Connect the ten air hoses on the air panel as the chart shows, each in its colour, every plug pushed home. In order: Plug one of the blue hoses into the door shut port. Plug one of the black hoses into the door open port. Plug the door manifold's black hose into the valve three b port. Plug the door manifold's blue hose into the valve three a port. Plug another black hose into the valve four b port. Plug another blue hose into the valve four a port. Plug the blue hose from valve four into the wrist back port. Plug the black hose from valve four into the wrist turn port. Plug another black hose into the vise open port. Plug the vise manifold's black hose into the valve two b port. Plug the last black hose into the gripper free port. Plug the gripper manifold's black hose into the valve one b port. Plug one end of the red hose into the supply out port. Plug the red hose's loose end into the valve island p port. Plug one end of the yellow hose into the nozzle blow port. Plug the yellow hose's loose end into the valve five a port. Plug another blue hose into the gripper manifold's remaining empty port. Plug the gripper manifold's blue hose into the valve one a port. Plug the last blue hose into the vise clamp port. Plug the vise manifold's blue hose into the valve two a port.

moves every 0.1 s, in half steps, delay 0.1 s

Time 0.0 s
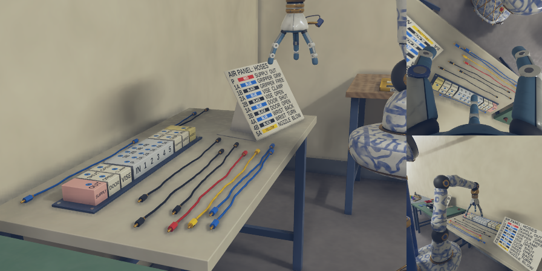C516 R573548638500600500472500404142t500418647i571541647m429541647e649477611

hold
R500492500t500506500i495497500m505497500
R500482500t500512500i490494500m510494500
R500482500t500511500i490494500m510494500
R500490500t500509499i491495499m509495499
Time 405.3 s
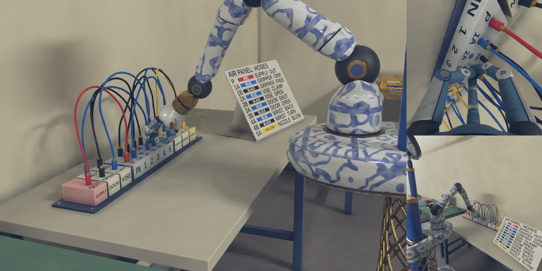C516 R452605612434570528435429527002t500495641i511502644m489502644e534494573

R484506508
R494504502
R498500501
hold
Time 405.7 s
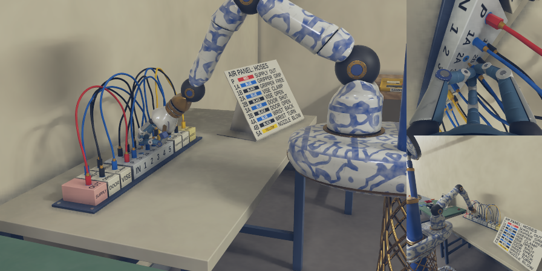C516 R447607613433569527436428526002t500495641i511502644m489502644e532498575

hold
hold
R496508501499500496500
R492516501496500495500
R494514500
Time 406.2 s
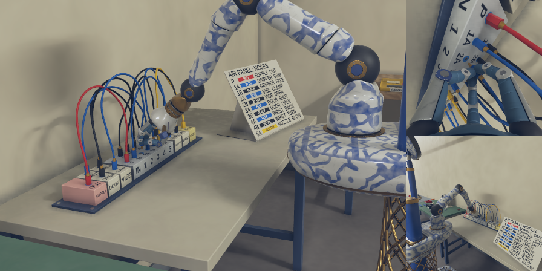C516 R447608613434570527435428527002t500495641i511502644m489502644e531498575

R500508500499500498500
R500504500
R500504500
R500504500
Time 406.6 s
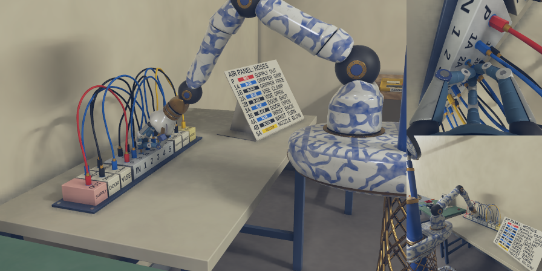C516 R446610613435571526434430528002t500495641i511502644m489502644e531500576

R500506500
R500506500
R500508500
Rt500510494m524491483
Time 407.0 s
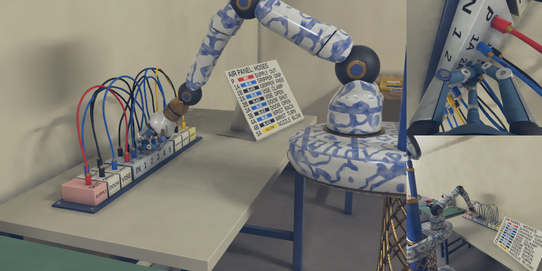C516 R446611613435571526434430528002t500495641i511502644m489502644e530501577

hold
hold
R500494500
R500486500
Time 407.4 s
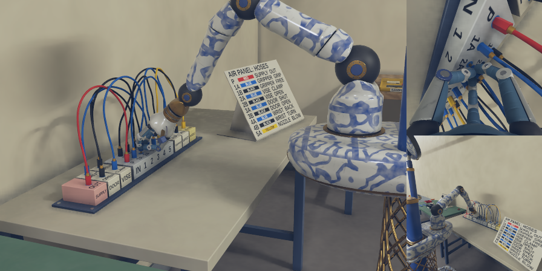C516 R446612613435571526434430528002t500495641i511502644m489502644e530501577

R500486500
hold
hold
hold
hold
